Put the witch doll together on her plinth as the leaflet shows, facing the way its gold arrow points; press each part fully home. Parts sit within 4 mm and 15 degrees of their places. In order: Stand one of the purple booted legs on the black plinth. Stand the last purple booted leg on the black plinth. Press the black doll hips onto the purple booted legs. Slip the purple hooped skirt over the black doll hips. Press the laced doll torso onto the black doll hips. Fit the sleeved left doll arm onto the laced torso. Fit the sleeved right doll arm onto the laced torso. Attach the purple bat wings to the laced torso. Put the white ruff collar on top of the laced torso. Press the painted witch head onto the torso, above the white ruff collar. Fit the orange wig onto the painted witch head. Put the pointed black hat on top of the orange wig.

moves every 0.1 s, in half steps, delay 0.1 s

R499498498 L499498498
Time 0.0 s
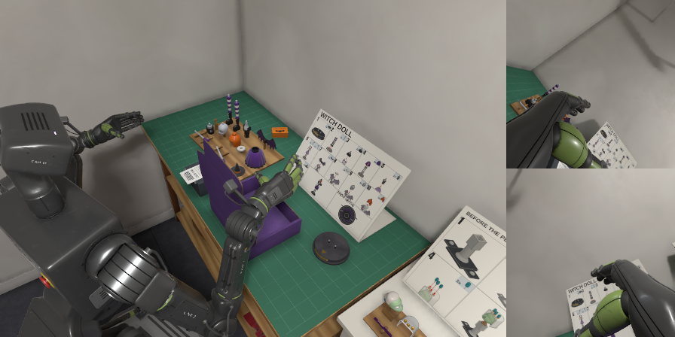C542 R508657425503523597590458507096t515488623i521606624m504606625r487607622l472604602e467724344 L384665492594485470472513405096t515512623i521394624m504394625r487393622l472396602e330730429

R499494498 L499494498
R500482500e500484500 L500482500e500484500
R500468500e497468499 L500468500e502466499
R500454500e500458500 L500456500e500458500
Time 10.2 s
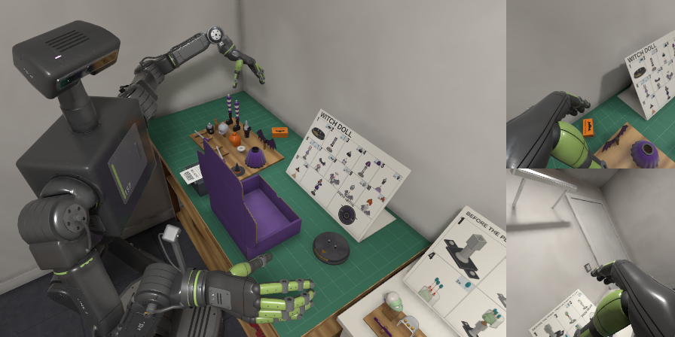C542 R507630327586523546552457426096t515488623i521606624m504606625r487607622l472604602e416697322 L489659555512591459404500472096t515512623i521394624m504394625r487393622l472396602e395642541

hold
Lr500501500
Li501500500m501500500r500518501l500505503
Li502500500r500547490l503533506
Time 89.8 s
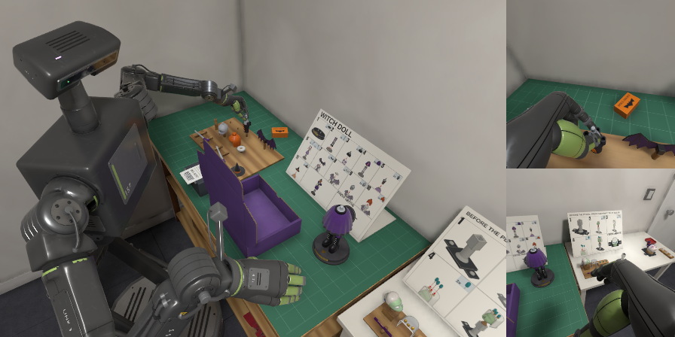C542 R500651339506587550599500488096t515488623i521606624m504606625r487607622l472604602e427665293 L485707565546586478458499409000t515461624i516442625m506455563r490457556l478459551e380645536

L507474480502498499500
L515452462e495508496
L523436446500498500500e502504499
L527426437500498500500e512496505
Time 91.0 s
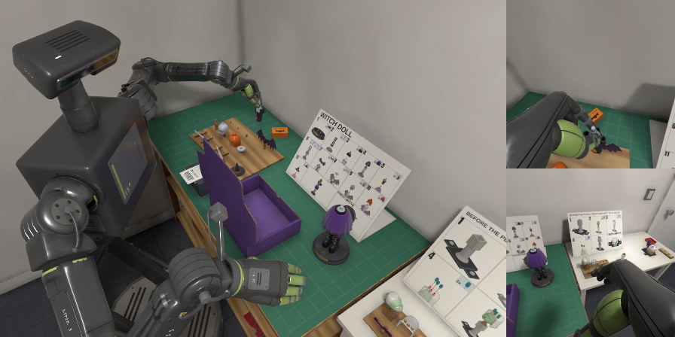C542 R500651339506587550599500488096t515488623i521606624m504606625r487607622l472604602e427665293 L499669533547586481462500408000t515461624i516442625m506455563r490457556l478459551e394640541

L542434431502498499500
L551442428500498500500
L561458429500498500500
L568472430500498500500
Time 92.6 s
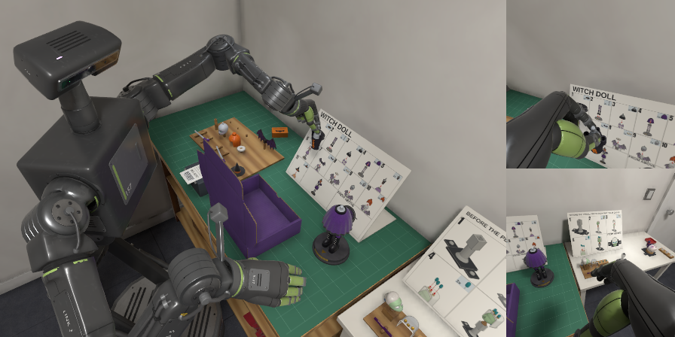C542 R500651338506587550599500488096t515488623i521606624m504606625r487607622l472604602e427665293 L544651461548587487469503405000t516462624i516442625m506455563r490457556l478459551e470607505

L522498400500498500500e544498402
L522496400499498498500e537502402
L520498401499498498500e529502397
L520498401502498499500
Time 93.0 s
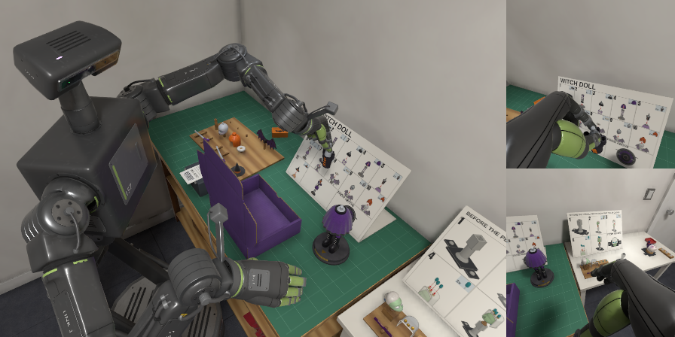C542 R501651338506587550599500488096t515488623i521606624m504606625r487607622l472604602e427665293 L550651438549587488471503404000t516462624i516442625m506455563r490457556l478459551e480606485

L520498401502498499500
L520500404
L517514420499498498500
L512530443
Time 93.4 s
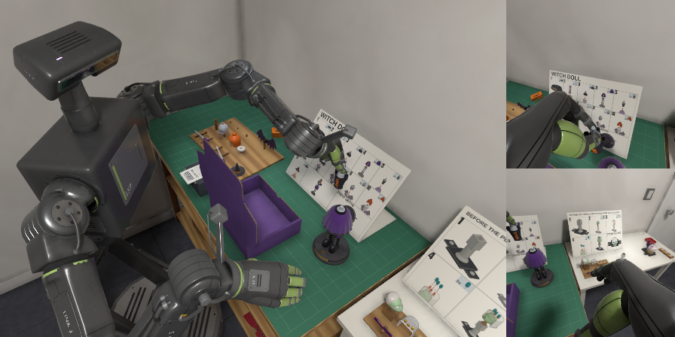C542 R500651338506587550599500488096t515488623i521606624m504606625r487607622l472604602e427665293 L555651416549587490473504404000t516462624i516442625m506455563r490457556l478459551e483609460

L505540472
L501540493
L497524504e502510492
L497506504500500500500
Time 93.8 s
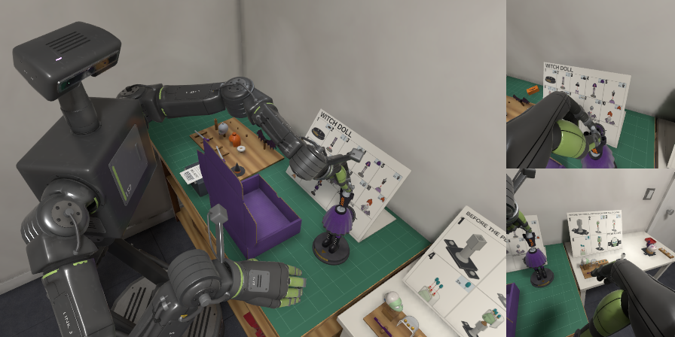C542 R500651338506586550599500488096t515488623i521606624m504606625r487607622l472604602e427665293 L557659407549586490473504404000t516462624i516442625m506455563r490457556l478459551e483615450

L497496502
hold
hold
hold
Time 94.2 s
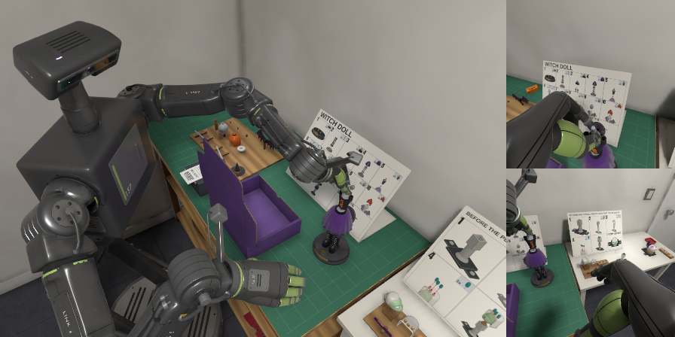C542 R500651338506586550599500488096t515488623i521606624m504606625r487607622l472604602e427665293 L557660407549587490473505404000t516462624i516442625m506455563r490457556l478459551e483614450

L499496507
L498496508
hold
L497498504t501486495
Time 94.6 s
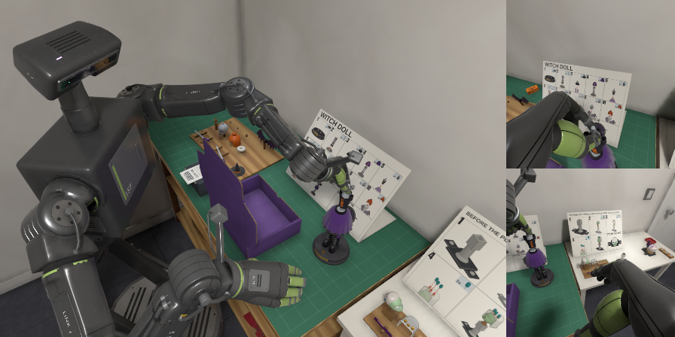C542 R500651338506587550599500488096t515488623i521606624m504606625r487607622l472604602e427665293 L557660408549587490473504404000t516462624i516442625m506455563r490457556l478459551e483614451

hold
hold
L497500506499504498500
L493502508499508498500
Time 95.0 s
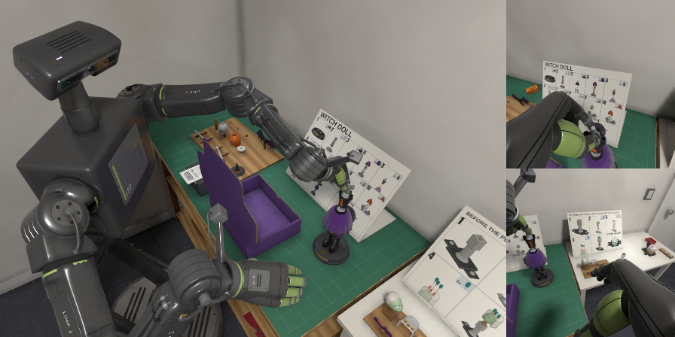C542 R500651338506586550599500488096t515488623i521606624m504606625r487607622l472604602e427665293 L557660408549586490473504404000t515461624i516442625m506455563r490457556l478459551e484614451

L495506507
L496512505
hold
hold
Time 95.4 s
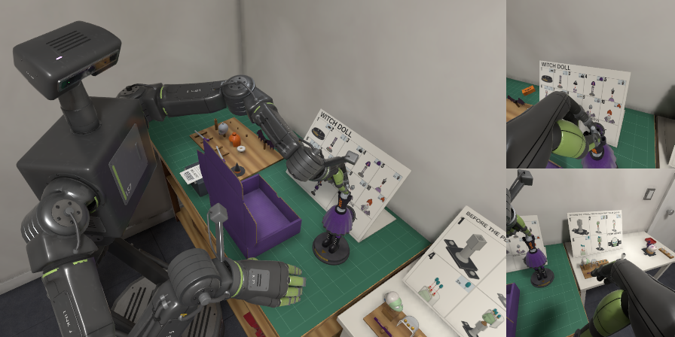C542 R500651338506587550599500488096t515488623i521606624m504606625r487607622l472604602e427665293 L557662409549586488470504405000t515461624i516442625m506455563r490457556l478459551e484615454

hold
L497498504
hold
L497504504
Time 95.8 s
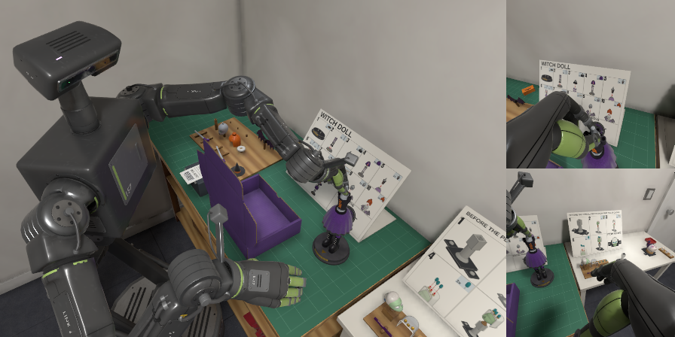C542 R500651338506586550599500488096t515488623i521606624m504606625r487607622l472604602e427665293 L557663409549586488470504405000t515461624i516442625m506455563r490457556l478459551e484615454

L499510503
L499510503
L499508503
L498512501
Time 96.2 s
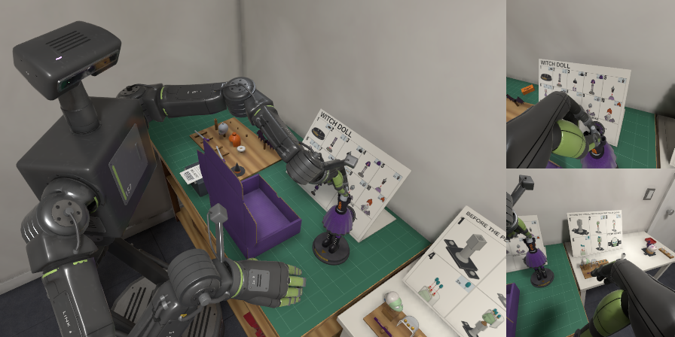C542 R500651338506586550599500488096t515488623i521606624m504606625r487607622l472604602e427665293 L557664409550586489470504405000t515461624i516442625m506455563r490457556l478459551e484616454

L499514503
L501512502
L501512502
hold
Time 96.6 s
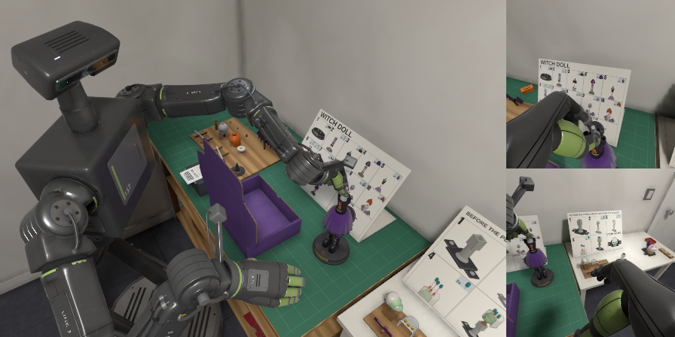C542 R500651338506586550599500488096t515488623i521606624m504606625r487607622l472604602e427665293 L557664409550586489470505405000t516461624i516442625m506455563r490457556l478459551e484617454

hold
L498514501
L500516500
hold
hold
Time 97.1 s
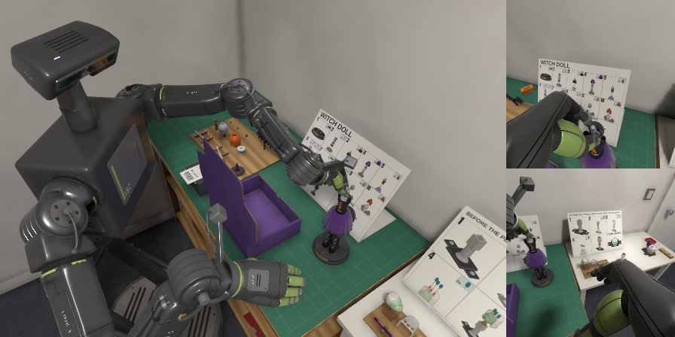C542 R500651338506586550599500488096t515488623i521606624m504606625r487607622l472604602e427665293 L557665409550586489470505405000t516461624i516441625m506455563r490457556l478459551e484617453

L499508503
L497502502
L497496502
L495492503
L495490503
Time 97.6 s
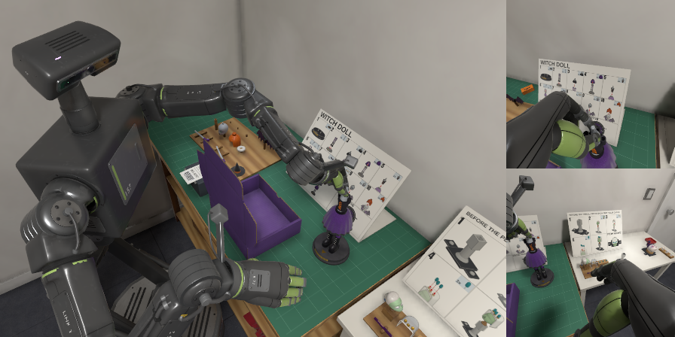C542 R501651338506586550599500488096t515488623i521606624m504606625r487607622l472604602e427665293 L557664409550586489470504405000t516461624i516441625m506455563r490457556l478459551e484617454

hold
hold
hold
L497502504t501490496i502510497
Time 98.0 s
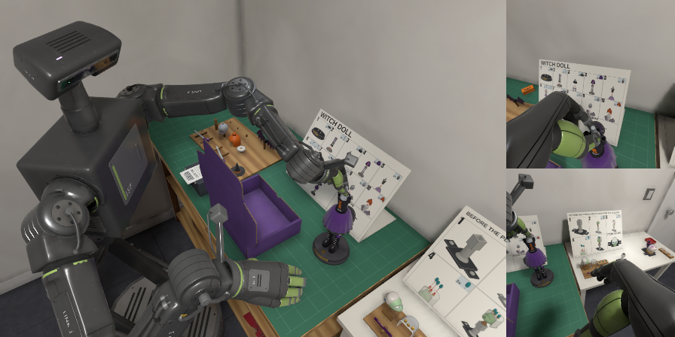C542 R500651338506586550599500488096t515488623i521606624m504606625r487607622l472604602e427665293 L557663409549586488470504405000t515461624i516441625m506455563r490457556l478459551e484616454

L497504504t500497499i500503499
L497504504t500501500i500499500
L497496502t500503500i499497500
L487476505t500505500i500495500
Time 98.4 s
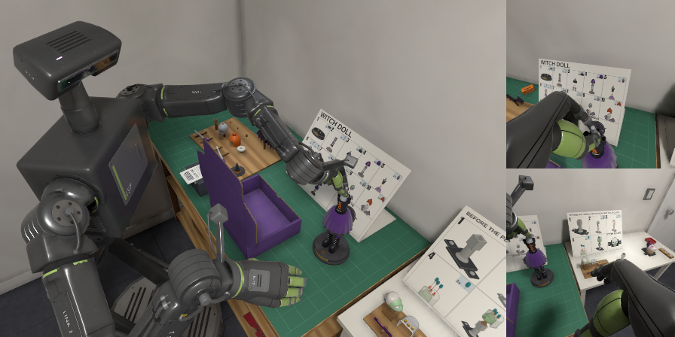C542 R501651338506587550599500488096t515488623i521606624m504606625r487607622l472604602e427665293 L557664409550586488470504405000t515462624i516440625m506455563r490457556l478459551e484617454

L479456507t500509500i500493500m500502503r500501502l500501501e495470512
L477450508i500497500m500503505r500502506l501502505e493466513
L479454507m500501507r500501504l501502505e493474513
L487472505r500501503l500501503
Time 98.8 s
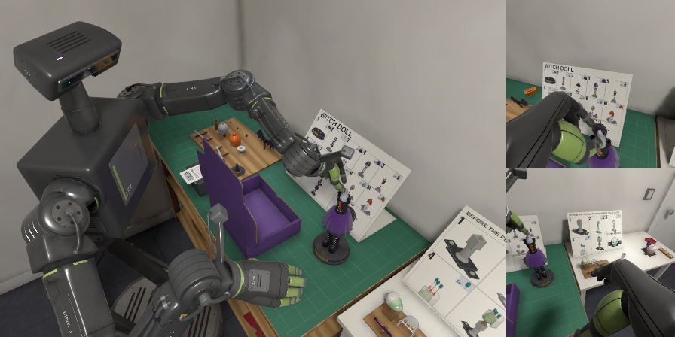C542 R500651338506586550599500488096t515488623i521606624m504606625r487607622l472604602e427665293 L553657410550586488470504405009t515470624i515434625m507457566r490459559l478460553e484611457

L495490503m500500504r500500502l500500502
Lm500500502
Lm500500502r500500502l501500502
Lm500500502r500500502
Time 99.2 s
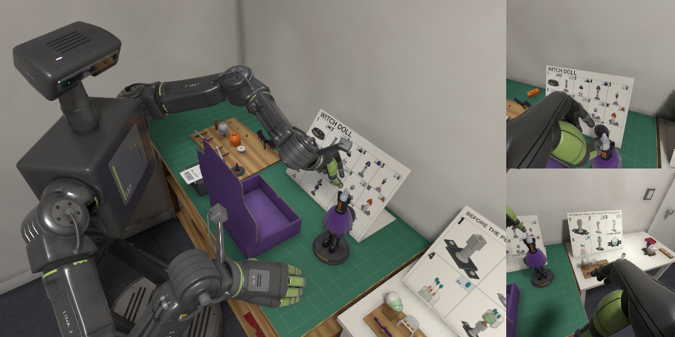C542 R500651338506586550599500488096t515488623i521606624m504606625r487607622l472604602e427665293 L552654410549586488470504405011t515472624i515434625m507458571r490459562l478461557e483609458

Lr500500502l500500502
L497496502m500499502r500500502
L497498502l500500501
Lr500501501
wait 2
B502497505
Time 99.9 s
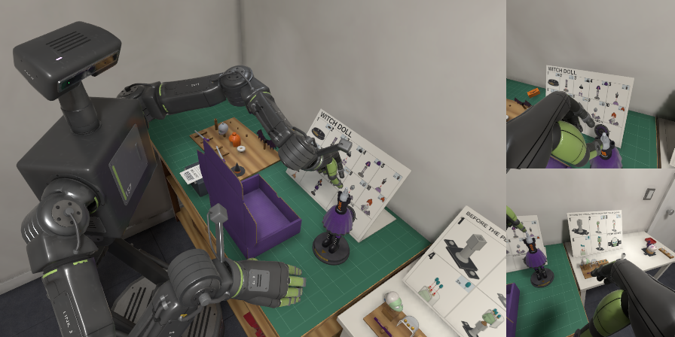C542 R500651338506586550599500488096t515488623i521606624m504606625r487607622l472604602e427665293 L552654410549586488470504405011t515472624i515435625m507457574r490460566l478461560e483609457

B507490519
B512481535
B515477542
B514480536
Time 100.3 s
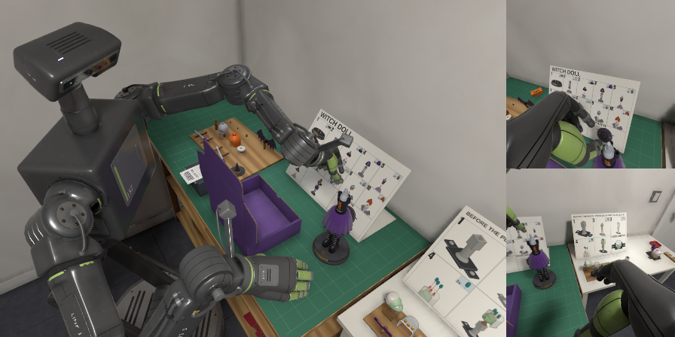C542 R506650341503587550600500494096t515488623i521606624m504606625r487607622l472604602e436665291 L553653416550586491476504403011t515472624i515435625m507457574r490460566l478461560e483610458

B508489519
hold
hold
hold
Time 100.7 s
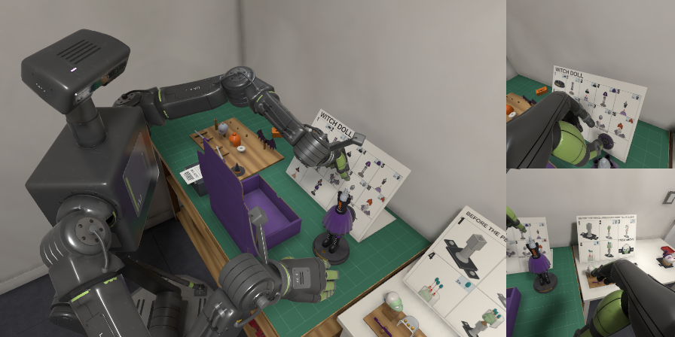C542 R516652341499586551600500501096t515488623i521606624m504606625r487607622l472604602e448665288 L558655418550586495482505402011t515472624i515435625m507457574r490460566l478461560e482609459

L497498499
R507504492501500502500
hold
hold
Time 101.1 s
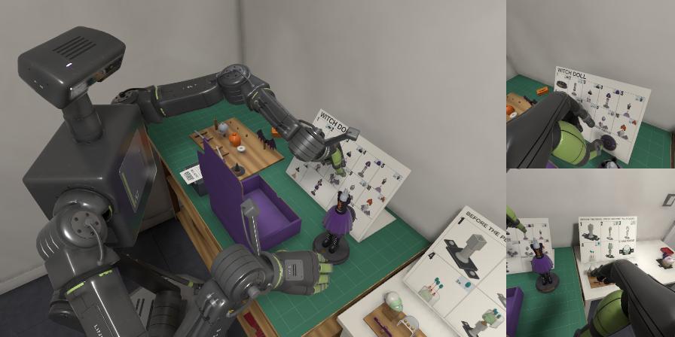C542 R514651343500587550600500501096t515488623i521606624m504606625r487607622l472604602e447665288 L556654420551586494482504402011t515472624i515435625m507457574r490460566l478461560e482609458

hold
hold
hold
R498498501 Lt499502501i499497501
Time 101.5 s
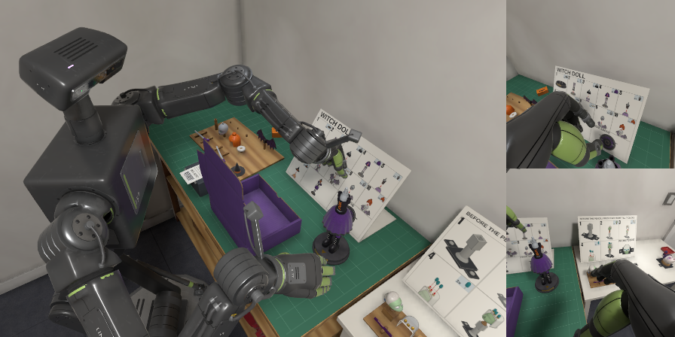C542 R514651342499586550600500501096t515488623i521606624m504606625r487607622l472604602e447665288 L556654420551586495482504402011t515472624i515435625m507457574r490460566l478461560e482609459

Lt499512502i498485502
Lt499526502i499472501
Lt500534499i500467498
Lt501528497i501476496
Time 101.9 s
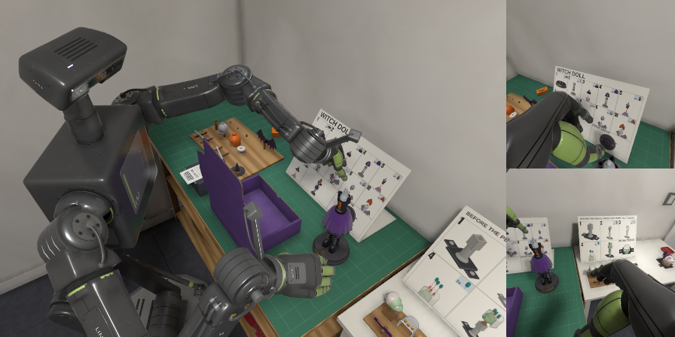C542 R514651342499586550600500501096t515488623i521606624m504606625r487607622l472604602e447665288 L556654420550586495482504402032t514484626i514419628m507457574r490460566l478461560e482609458

Li501488497
hold
hold
hold
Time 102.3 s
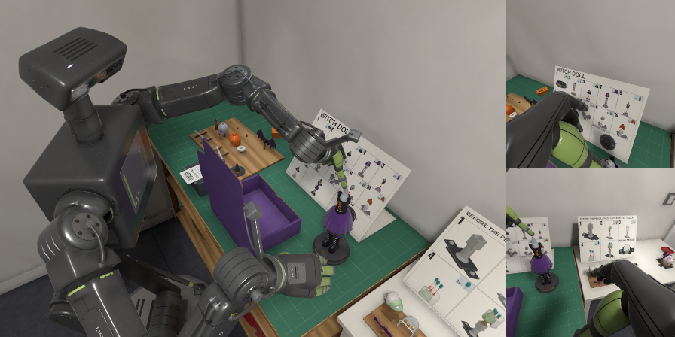C542 R514651342499586550600500501096t515488623i521606624m504606625r487607622l472604602e447665288 L556654420551586495482504402070t515511623i515396624m507457574r490460566l478461560e482609458

L484506525501502502500t500496501i500502501
L468516553502506503500t500485501i500511502
L457522575503508505500t500485500i500511501
L450524587502508508500t500488496i500513496e480498591
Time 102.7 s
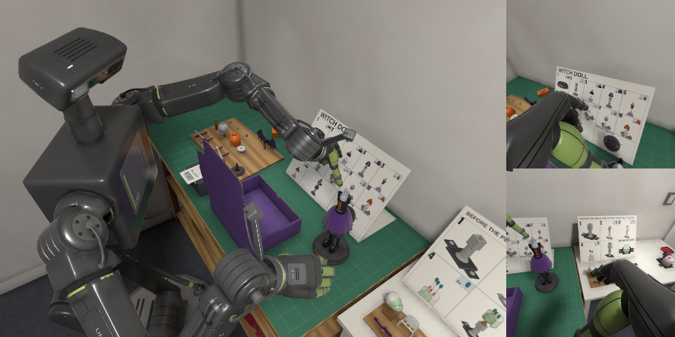C542 R514651342499586550600500501096t515488623i521606624m504606625r487607622l472604602e447665288 L553656425549587494480505402063t515506624i515399625m507457574r490460566l478461560e482610466

L447526589503510510500t500491491i500511491e472498594
L449528588505510509500t500489484i501514483e467504592
L448528587504510507500t500490486i501511486e462510588
L448526587502510508500t500489491i501510492e453508588
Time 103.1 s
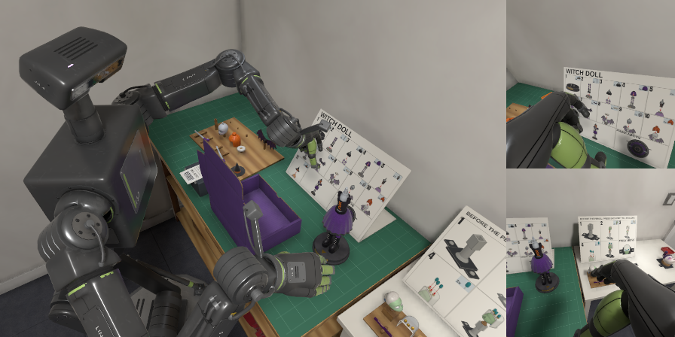C542 R514651342499586550600500501096t515488623i521606624m504606625r487607622l472604602e447665288 L542662444544590493472506404036t516489615i515418616m507457574r490460566l478461560e475610487

L449526588503510510500t501490497i501510498e448510584
L447528589505508509500t501488499i501510500e444514580
L449528588504508507500t500499499i500501499m500500499e437516576
L449528588505510509500t500502500i500504500m499500500e432514570
